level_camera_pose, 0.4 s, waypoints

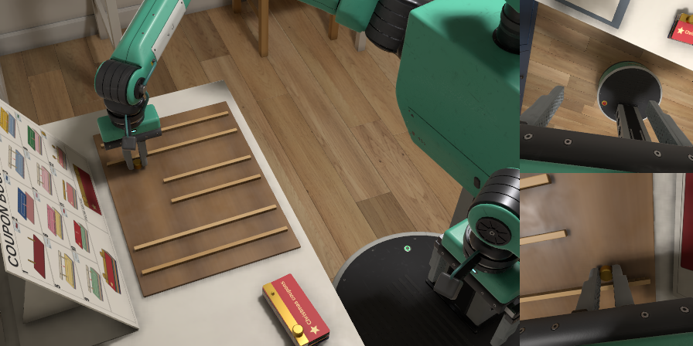R -249 1033 948, 0 100 1, -93 1 -36, 17. L 281 826 493, 0 100 0, -55 0 84, 110. Base. Camera 1059, 0 75 66, 100 0 0
R438758487500600501407501464017 L570706373500600500445500584110 B500500500

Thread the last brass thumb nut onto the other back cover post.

R443752480500600501425501434008
